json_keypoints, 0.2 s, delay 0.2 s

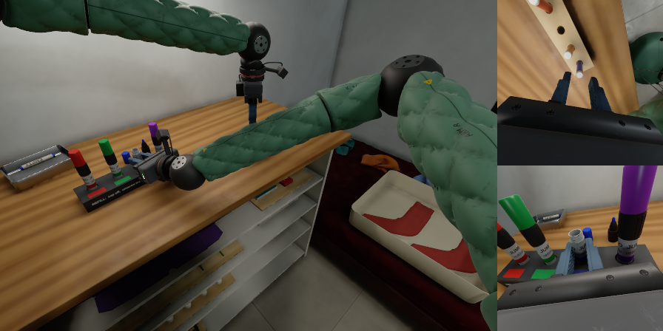R 700 311 56, 53 83 -17, 84 -54 0, 20. L 793 -20 132, 0 0 -100, -100 -2 0, 32. Base. Camera 151 0 437, 80 -1 -60, -1 -100 0
{"right": {"points": [636.8, 210.9, 77.0, 683.1, 321.5, 56.3, 717.2, 299.9, 56.4]}, "left": {"points": [793.2, -19.6, 252.0, 766.6, -20.5, 132.1, 819.0, -19.6, 131.9]}, "base": [0.0, 0.0, 0.000]}

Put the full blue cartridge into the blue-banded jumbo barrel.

{"right": {"points": [636.5, 211.1, 77.2, 691.2, 316.4, 56.6, 708.5, 305.4, 56.6]}, "left": {"points": [792.1, -18.9, 248.4, 766.0, -19.9, 128.4, 818.4, -18.8, 128.5]}}
